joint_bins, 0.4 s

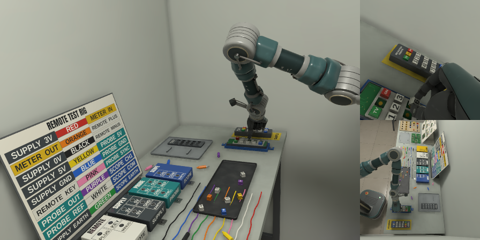R joints 133 45 100 130 5 -14 -90, -65 -554 53, 0 -23 -97, -97 -24 5, 1, tips 15 34 124, 16 57 125, 7 45 63, -10 42 56, -22 42 51. Torso joints 631. Base. Camera 1039 26 561, -70 -64 -32, -64 76 -10

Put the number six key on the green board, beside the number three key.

125 132 132 126 129 128 129 0 128 128 128 128 128 128 128 128 128 128 128 128 128 128 128 128 128 128 128
